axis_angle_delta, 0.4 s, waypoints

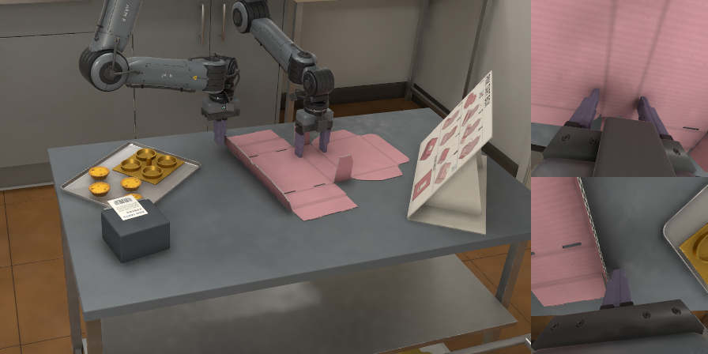R 130 -67 44, 0 -1 -100, -55 -84 1, 0. L 350 74 15, 0 0 -100, -55 -84 0, 70. Base. Camera 1051 -1632 1006, -38 77 -51, 88 47 6

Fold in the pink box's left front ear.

right position: 3.4 4.0 0.0; rotation: 0.83 0.55 -0.03 0.2; gripper: 0.0
left position: -0.1 0.0 -0.9; rotation: 0.93 0.36 -0.05 0.1
base: 0.0 0.0 0.0
